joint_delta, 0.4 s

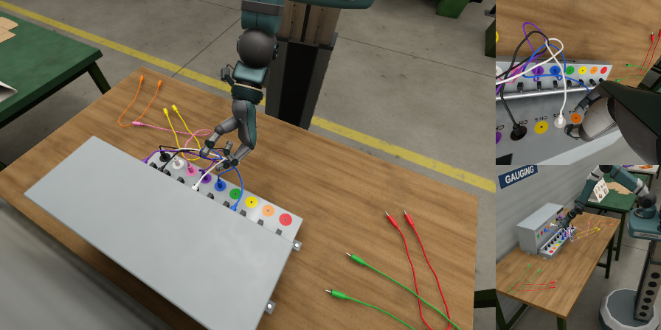R joints 0 49 108 -22 -126, 681 -38 1028, 81 -49 -33, 9 65 -76, 17, tips 15 25 124, 15 69 126, 6 44 74. Torso joints 829. Camera 929 135 1447, -51 -20 -83, -35 94 -1

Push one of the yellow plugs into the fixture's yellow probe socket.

R508495513494523491t501509498i501491498m500500499
